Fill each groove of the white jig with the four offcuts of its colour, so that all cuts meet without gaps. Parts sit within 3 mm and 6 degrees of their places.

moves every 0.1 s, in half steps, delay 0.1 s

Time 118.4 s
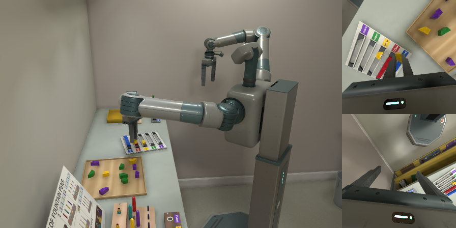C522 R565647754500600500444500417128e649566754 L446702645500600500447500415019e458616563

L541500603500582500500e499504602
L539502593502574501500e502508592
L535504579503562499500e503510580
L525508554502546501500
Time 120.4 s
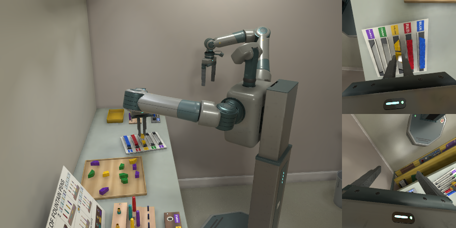C522 R565647754500600500444500417128e649566754 L456706671500600500405500470019e458619588

L504516497
L504524497
L501526498
L501526498
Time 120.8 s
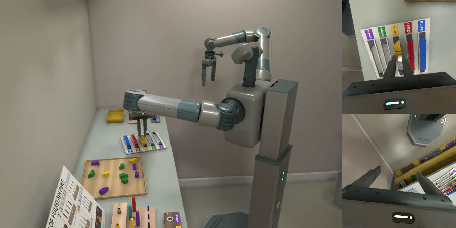C522 R565647754500600500444500417128e649566754 L456709671500600500405500470019e457620588

L502524496
L503520495
L504512493
L503506495
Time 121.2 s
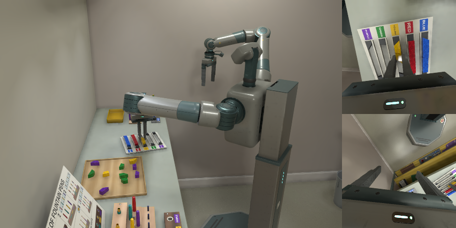C522 R565647754500600500444500417128e649566754 L456713671500600500405500470019e457622589

hold
hold
L502500496500500500517
hold
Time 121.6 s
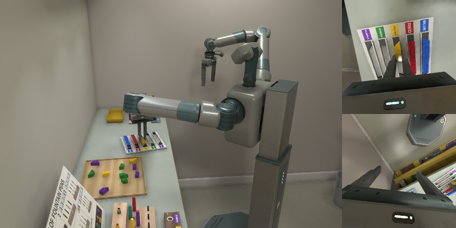C522 R565647754500600500444500417128e649566754 L457714670500600500405500470020e457623588

hold
L499498497
L501488498
L501468498
L500454491500494500500
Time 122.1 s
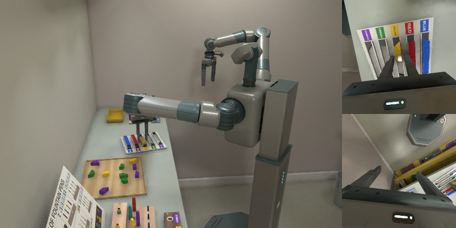C522 R565647754500600500444500417128e649566754 L457714670500600500405500470036e457623588

L497452479500484500500
L493462459500468500500e500476464
L491470437500452500500e499478444
L488478420500438500500e499480428
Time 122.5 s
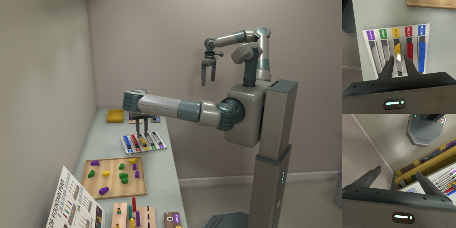C522 R565647754500600500444500417128e649566754 L456707667500600500407500462036e457619584

L486484406500428500500e500486413
L484490401501422498500e503490408
L485492399501420498500
L485494399500418500500
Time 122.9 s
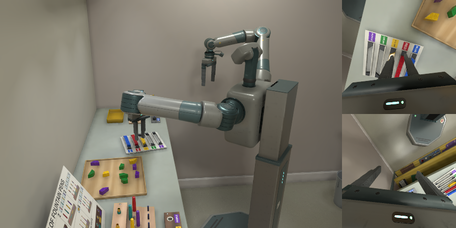C522 R565647754500600500444500417128e649566754 L454704655499600500425500434036e457616570

L485496399498418499500
L485496399498418499500
L485496399498420499500
L485496399500420500500e523504409
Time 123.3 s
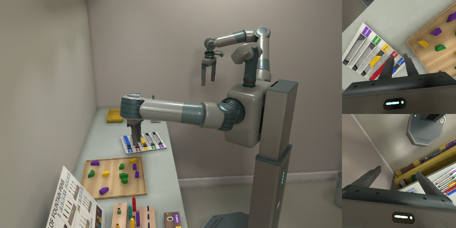C522 R565647754500600500444500417128e649566754 L451703638500600500464500407036e459616554

L485498399500420500500e526504410
L486500406500424500500e526506419
L488504416500432500500e524510434
L490510435500446500500
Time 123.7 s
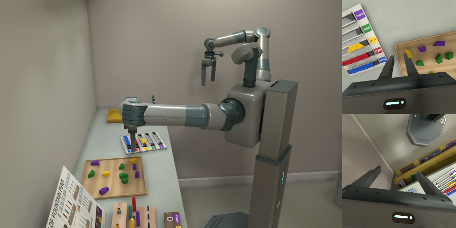C522 R565647754500600500444500417128e649566754 L448703620500600500516500401036e464616538

L494520453500462500500
L496524471498478499500
L500522487
L501514494500496500500
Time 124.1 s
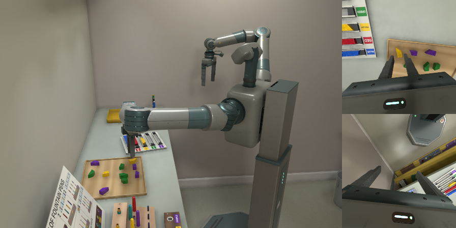C522 R565647754500600500444500417128e649566754 L447706610500600500541500409036e467619530

hold
hold
L503500499
hold
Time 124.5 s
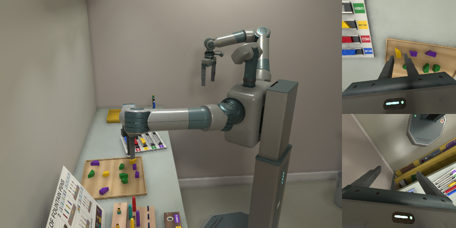C522 R565647754500600500444500417128e649566754 L447708610500600500543500410036e467620529

hold
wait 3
L502498501
hold
hold
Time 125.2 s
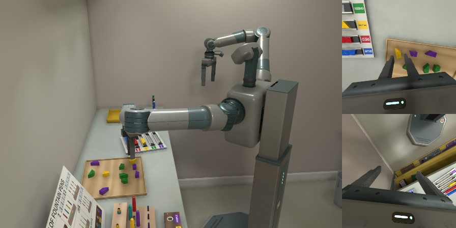C522 R565647754500600500444500417128e649566754 L447708610500600500542500409036e467620529

hold
L501512498
L501526498
L501536498
L500534500
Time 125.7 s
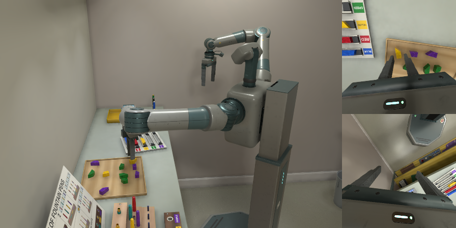C522 R565647754500600500444500417128e649566754 L447710610500600500542500409036e466621530

L502524501
L503514499
hold
hold
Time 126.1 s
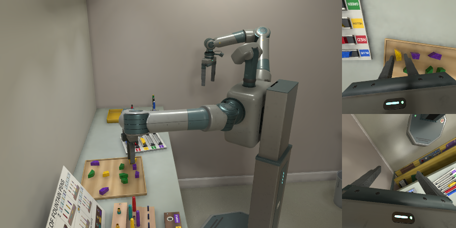C522 R565647754500600500444500417128e649566754 L446715610500600500543500409036e466623531

hold
L500498500500500500464
hold
hold
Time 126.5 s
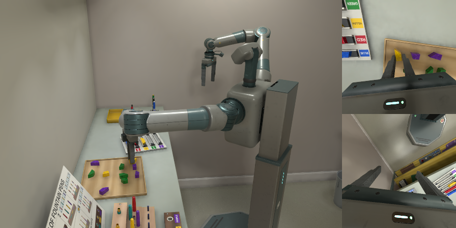C522 R565647754500600500444500417128e649566754 L446715610500600500542500409019e466623531

L503498499
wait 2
L503488499
L503474499
L502458501
L502448501500502500500
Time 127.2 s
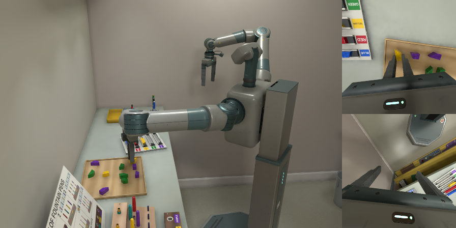C522 R565647754500600500444500417128e649566754 L446714610500600500542500409019e466622530

L504452515500510500500e497474514
L504460533500524500500
L507472559497542501500
L510480580497556501500
